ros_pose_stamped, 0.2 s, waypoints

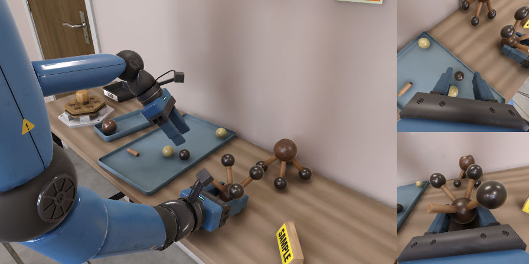R 460 -36 829, 92 25 -29, 26 -97 0, 58. L 452 176 890, 41 -34 -84, -67 -75 -2, 49. Base. Camera 116 -488 1327, 44 75 -50, 85 -52 -4
right_pose: {position: {x: 0.4596, y: -0.0365, z: 0.8289}, orientation: {x: -0.797, y: -0.104, z: -0.590, w: 0.078}}
right_gripper: {position: 0.0581}
left_pose: {position: {x: 0.4524, y: 0.1760, z: 0.8899}, orientation: {x: 0.896, y: -0.345, z: 0.264, w: 0.090}}
left_gripper: {position: 0.0486}
base: {forward: 0.0000, left: 0.0000, turn_left: 0.000}

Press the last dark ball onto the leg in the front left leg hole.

right_pose: {position: {x: 0.4593, y: -0.0368, z: 0.8267}, orientation: {x: -0.799, y: -0.104, z: -0.587, w: 0.079}}
right_gripper: {position: 0.0482}
left_pose: {position: {x: 0.4528, y: 0.1851, z: 0.8764}, orientation: {x: 0.902, y: -0.317, z: 0.276, w: 0.098}}
base: {forward: 0.0000, left: -0.0001, turn_left: 0.000}
